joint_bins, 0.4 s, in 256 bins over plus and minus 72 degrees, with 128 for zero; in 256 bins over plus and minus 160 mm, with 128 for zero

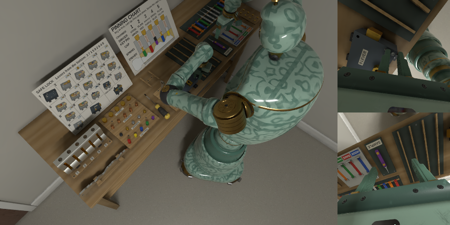R joints 119 69 -118 126 -116 97 -144, 370 -306 1048, 0 0 -100, 17 99 0, 83. L joints 64 3 -83 98 101 -122 -122, 340 -57 916, 0 0 -100, -97 -25 0, 18. Torso joints 378. Base. Camera 28 653 1950, 25 -37 -89, -78 -63 4

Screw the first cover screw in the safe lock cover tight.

128 128 128 128 128 128 128 192 129 128 128 129 130 128 132 43 128 128 128 128
